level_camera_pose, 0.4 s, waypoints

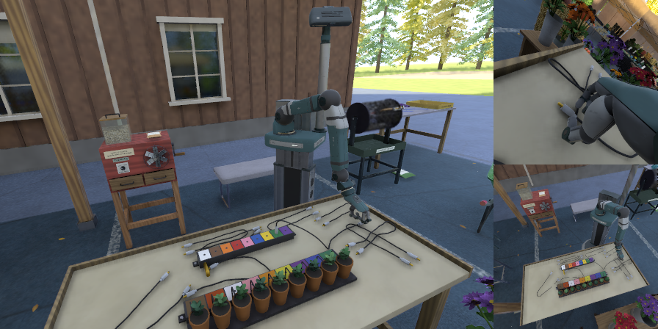R 501 695 965, 4 100 0, 46 -1 -89, 13, tips 17 27 106, 17 66 108, 6 44 74. Base. Camera 712, -2 37 93, 100 5 0
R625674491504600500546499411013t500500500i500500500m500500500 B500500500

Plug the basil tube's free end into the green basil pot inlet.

R626678490505600501546498411001t500508500i501491500
